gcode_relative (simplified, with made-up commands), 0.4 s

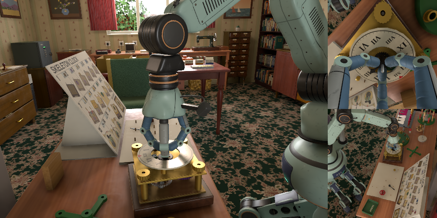R 353 382 97, -1 1 -100, 68 73 0, 12, tips 0 -14 133, 12 7 133, -12 7 133. Base. Camera 200 816 360, 32 -89 -33, -94 -33 -2

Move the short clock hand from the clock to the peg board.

G91 G1 X0.0 Y0.0 Z0.0 A0.0 B0.0 C0.0 S0.0
M100 (thumb) 0.0 1.4 -2.5
M100 (index) -3.5 -1.4 -4.0
M100 (middle) 3.0 -1.7 -4.4
